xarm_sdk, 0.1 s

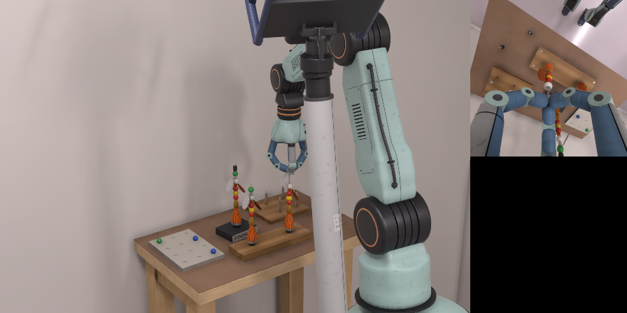R 415 -86 192, 0 0 -100, 0 100 0, 3, tips 0 -10 132, 8 5 132, -8 5 132. Base. Camera -991 1041 937, 77 -53 -36, -57 -82 -2
arm.set_servo_cartesian([415.1, -85.5, 191.5, -179.9, 0.0, 179.7])
arm.set_gripper_position(16)
arm.move_thumb(0.0, -9.8, 132.2)
arm.move_index(8.0, 4.6, 132.0)
arm.move_middle(-7.8, 4.7, 132.3)
base.move(0.0, 0.0, 0.0)

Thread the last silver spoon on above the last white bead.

arm.set_servo_cartesian([415.1, -85.5, 186.5, -179.9, 0.0, 179.7])
arm.set_gripper_position(1)
arm.move_thumb(0.0, -7.8, 131.3)
arm.move_index(5.1, 3.1, 130.0)
arm.move_middle(-4.8, 3.2, 130.2)
